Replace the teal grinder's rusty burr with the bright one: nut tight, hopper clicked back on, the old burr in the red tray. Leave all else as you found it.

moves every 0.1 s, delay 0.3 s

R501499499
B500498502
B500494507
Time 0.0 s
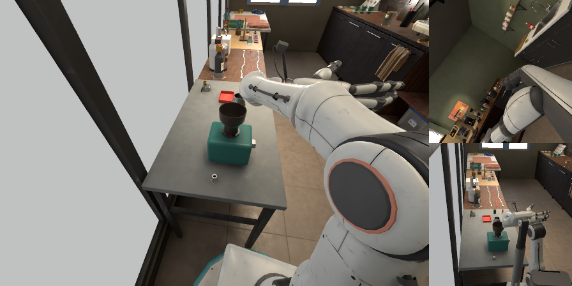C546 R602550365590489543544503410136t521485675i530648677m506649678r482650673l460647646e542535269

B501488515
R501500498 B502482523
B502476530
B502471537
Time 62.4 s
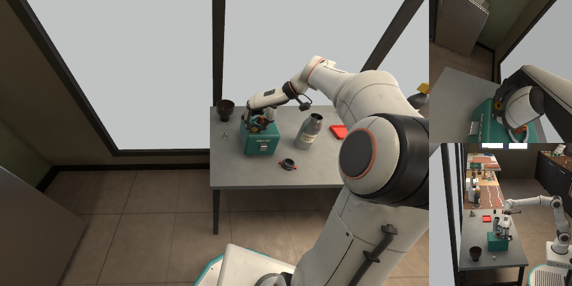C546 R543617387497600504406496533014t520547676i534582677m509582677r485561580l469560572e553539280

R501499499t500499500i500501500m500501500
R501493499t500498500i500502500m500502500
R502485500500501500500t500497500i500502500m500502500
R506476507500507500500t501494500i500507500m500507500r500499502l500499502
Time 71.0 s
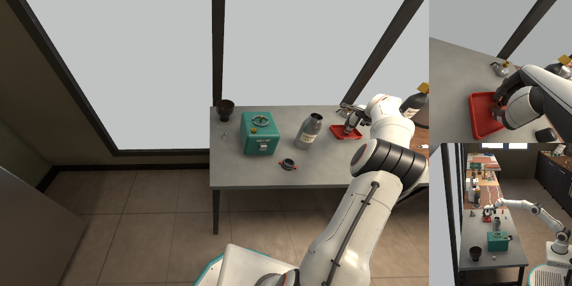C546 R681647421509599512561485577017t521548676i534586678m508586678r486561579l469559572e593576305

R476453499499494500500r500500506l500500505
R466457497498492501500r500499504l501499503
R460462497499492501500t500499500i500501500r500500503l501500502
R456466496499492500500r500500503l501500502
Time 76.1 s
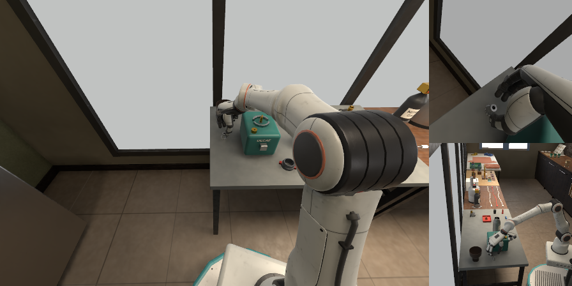C546 R513640414499600504465496593044t521534677i534599678m509600677r486557594l470555585e540541286

R500511499t500510500i500494500m500489500
Rt500503500i500494500m500495500
Rt500499500i499498500m499500500
Rt501506498i499495499m499498499r500500499l500501499
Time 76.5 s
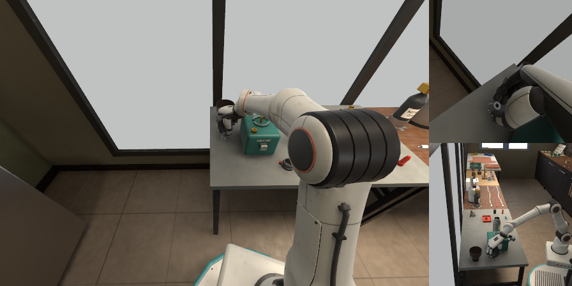C546 R513647415499600503465497593020t521546677i534586678m509588678r486557594l470555585e540543289

Rt501513496i498494498m499495498r500500496l501500496
R501499499m500496498l501501496
Ri499493498m500495498r500500496l501501496
Rr500500496l501501496
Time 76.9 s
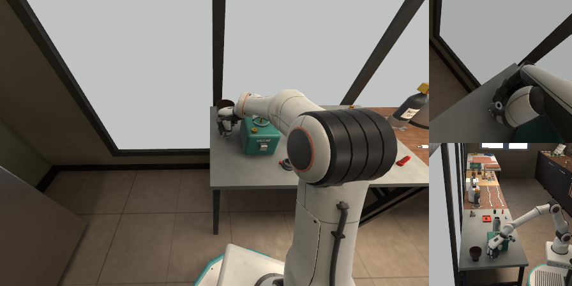C546 R513648415499600504465496594015t521547677i534583679m509584678r486557594l470555585e540543290

R501495499r500500496
R501488499r500501496l500501497
R502477499500501500500r499501496l500501497
R503467498500503500500
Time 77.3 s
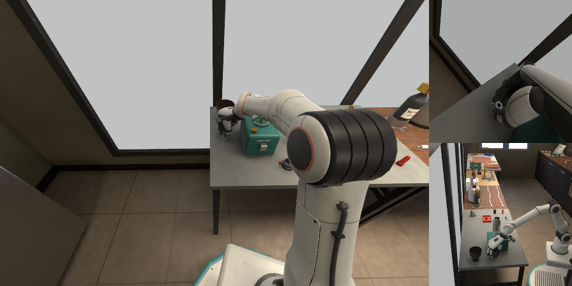C546 R513649415499600504465496594012t521549676i534582679m509583678r486557589l470556579e540543290

R508459497500506500500t502512497r499501496l500501497
R514453496500509500500t502514496i498492497m500494498l500501497
R520452494500512500500t502516495i498491496m500493497
R525453493499514500500r500502498l500501498
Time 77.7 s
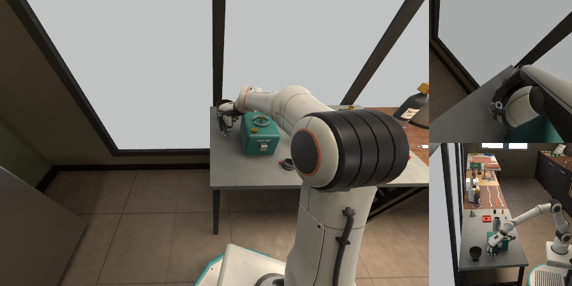C546 R514640415499600504467496594012t521549676i534582679m509583678r486558584l470558576e540542287

R530458491499516499500i498491497l500501499
R535461490499518499500r500502499
R537464489500519499500
R540467489500520499500
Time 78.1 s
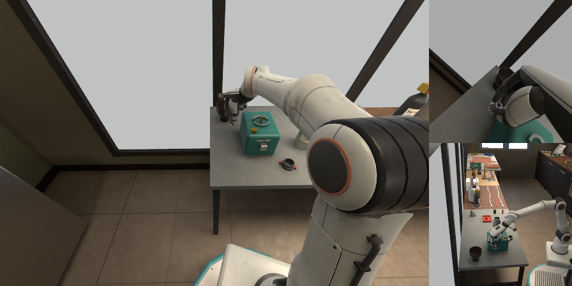C546 R521621413498600504483496598012t521549676i534582678m509583678r486559581l469559573e542538278

R541473489499520499500
R540478489499520499500
R534486490499518498500
R528493492499516498500
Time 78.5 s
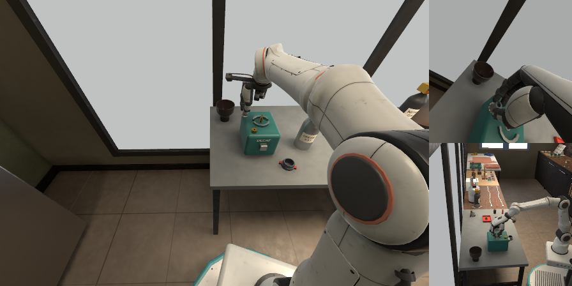C546 R537605408499600505511496599012t521550676i534582678m509583678r486560580l469560572e543535269

R519501494499512499500
R509506497499507499500
R502507498499503499500
R500504499
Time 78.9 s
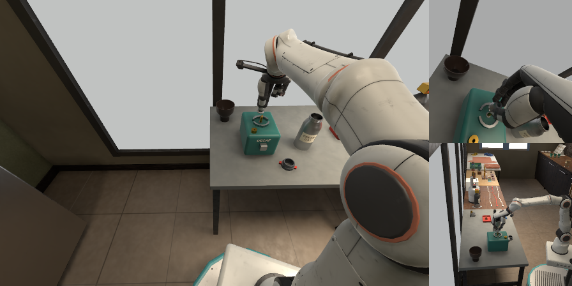C546 R552599404500600504538496593012t521550676i534582678m509583678r486560580l469560572e544534266

hold
hold
R499501498501503498500
R497503499502505497500
